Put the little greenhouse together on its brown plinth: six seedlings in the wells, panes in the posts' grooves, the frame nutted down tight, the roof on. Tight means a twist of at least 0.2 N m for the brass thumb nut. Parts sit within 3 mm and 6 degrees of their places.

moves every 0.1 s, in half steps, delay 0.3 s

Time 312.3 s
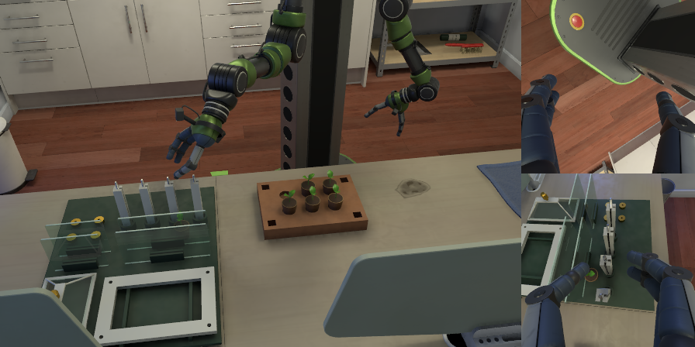C539 R438673473431571483476500597050t500466646i512532647m488533646e512643576 L618770660469594514414466537126t500575645i512426647m488426647e613648663

R386496478496512519500
R412516484497510513500
R440528490
R470526497
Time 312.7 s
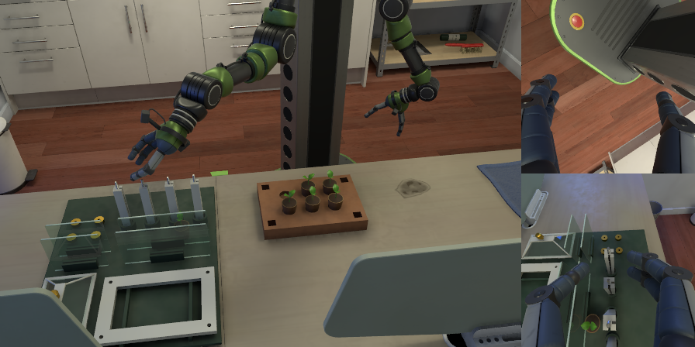C539 R416671469422561489485500599050t500466646i512532647m488533646e503638567 L618770660469594514414466537126t500575645i512426647m488426647e613648663

R489514498499500502500
hold
hold
hold
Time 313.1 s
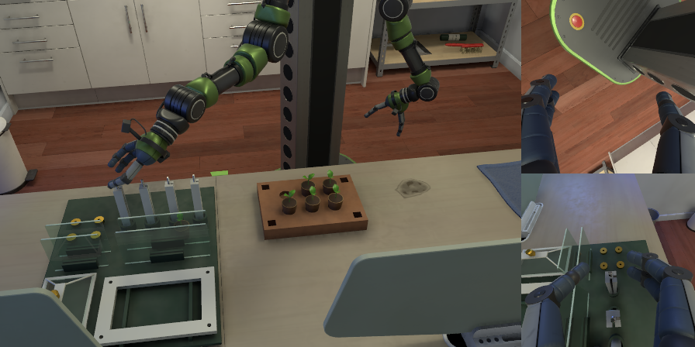C539 R408675468419558490488500599050t500466646i512532647m488533646e499635563 L618770660469594514414466537126t500575645i512426647m488426647e613648663

Rt500505500i500496500m500496500
Ri500495500m500495500
Rt500506500i500495500
Rt500506500i500495500m500495500
Ri500495500m500495500
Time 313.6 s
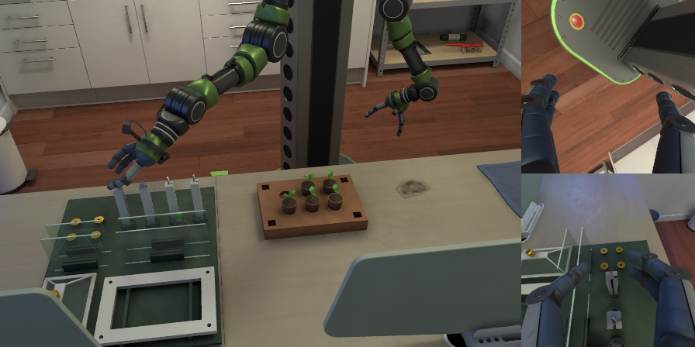C539 R408675467419558490488500599044t500469646i512530647m488530646e499635562 L618770660469594514414466537126t500575645i512426647m488426647e613648663

Rt500504499i500497500m500498500
Rt500501500i500498500m500498500
hold
R501500504
